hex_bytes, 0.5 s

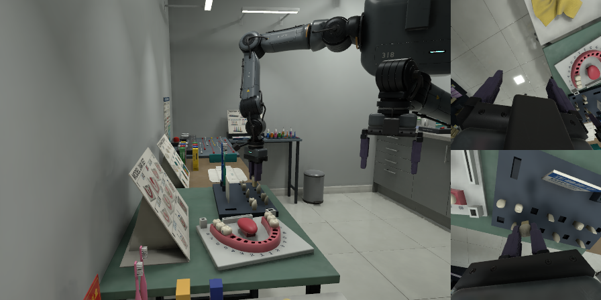R 120 333 1191, 0 100 0, -55 0 84, 22. L 385 168 695, 0 100 0, -86 0 51, 94. Base. Camera 467, 0 18 98, 100 1 0

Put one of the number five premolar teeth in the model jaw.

ABB4407D1808802C65FF7800800800800800800000800800800
